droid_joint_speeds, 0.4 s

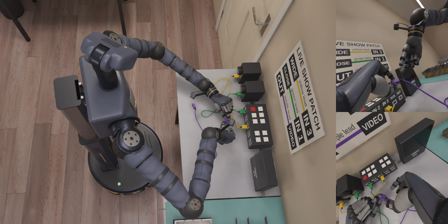R joints 71 59 -88 120 41 -59 150, 548 -173 966, 36 69 -62, 54 -70 -47, 18, tips 15 24 124, 15 70 125, 6 44 74, -10 41 66, -22 39 59. L joints 45 17 -71 66 5 33 53, 571 -120 932, 21 -88 -44, -29 37 -88, 0, tips 15 -35 124, 16 -57 125, 6 -45 63, -10 -43 56, -22 -42 50. Torso joints 735. Base. Camera 109 -556 2322, 12 36 -93, 97 -24 3

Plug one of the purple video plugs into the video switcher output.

[-0.06, -0.04, 0.00, -0.03, -0.08, 0.05, 0.06, 0.82, 0.000, 0.000, 0.000, 0.000, 0.000, 0.000, 0.000, 0.000, 0.000, 0.000, 0.000, 0.000, 0.000, 0.000, 0.000, 0.00, 0.00, 0.00, 0.00, 0.00, 0.00, 0.00, 1.00, 0.000, 0.000, 0.000, 0.000, 0.000, 0.000, 0.000, 0.000, 0.000, 0.000, 0.000, 0.000, 0.000, 0.000, 0.000, 0.000, 0.000, 0.000, 0.000]
